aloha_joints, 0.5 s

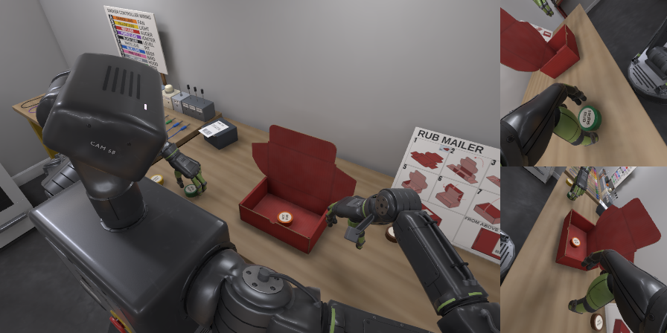R joints 60 69 -62 117 92 -59 -30, 423 -222 151, 10 -4 -99, 35 94 0, 76, tips 15 1 125, 23 92 126, 7 92 126, -10 40 66, -21 39 59. L joints 17 65 -25 94 100 -70 -74, 403 348 27, 5 1 -100, -19 98 0, 69, tips 15 -4 125, 24 -89 126, 6 -87 126, -10 -40 66, -21 -39 60. Torso joints 426. Base. Camera -102 -349 797, 60 49 -64, 59 -80 -6
[0.296, 1.130, -0.431, 1.633, 1.745, -1.220, -1.289, 0.72, 0.015, -0.004, 0.125, 0.024, -0.089, 0.126, 0.006, -0.087, 0.126, -0.010, -0.040, 0.066, -0.021, -0.039, 0.060, 1.054, 1.206, -1.088, 2.037, 1.613, -1.023, -0.523, 0.79, 0.015, 0.001, 0.125, 0.023, 0.092, 0.126, 0.007, 0.092, 0.126, -0.010, 0.040, 0.066, -0.021, 0.039, 0.059, 0.426, 0.000, 0.000, 0.000]

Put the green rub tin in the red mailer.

[0.284, 1.116, -0.437, 1.618, 1.734, -1.205, -1.308, 0.59, 0.015, -0.008, 0.125, 0.024, -0.083, 0.126, 0.006, -0.077, 0.126, -0.010, -0.040, 0.066, -0.021, -0.040, 0.060, 1.054, 1.206, -1.088, 2.038, 1.613, -1.023, -0.523, 0.79, 0.015, 0.001, 0.124, 0.023, 0.092, 0.126, 0.007, 0.092, 0.126, -0.010, 0.040, 0.066, -0.021, 0.039, 0.059, 0.426, 0.000, 0.000, 0.000]
